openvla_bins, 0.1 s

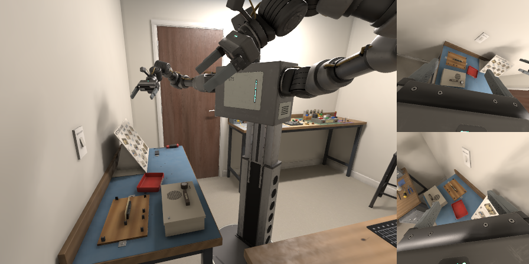R -307 -194 961, -22 78 -59, -96 -7 27, 110. L 16 -137 432, -77 57 28, -15 -59 79, 110. Base. Camera 518, 0 -96 -27

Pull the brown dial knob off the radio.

128 128 128 128 128 128 255 128 128 128 128 128 128 255 132 128 121
